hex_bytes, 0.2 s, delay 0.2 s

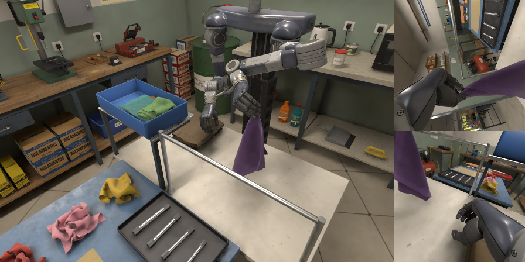R 61 708 986, 29 89 -35, -57 -13 -81, 29, tips 15 25 124, 21 69 125, 3 69 125, -12 69 121, -28 71 109. L 198 476 751, 63 46 -62, 65 11 75, 0, tips 16 -38 125, 22 -54 127, 1 -50 126, -12 -47 121, -27 -49 109. Base. Camera 845, -3 58 81, 100 5 0

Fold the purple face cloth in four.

800800800800800800B20800800800800800800800800800800800800800800800800800800800800800FFF800800800800800800800800800800800800800800800800800800
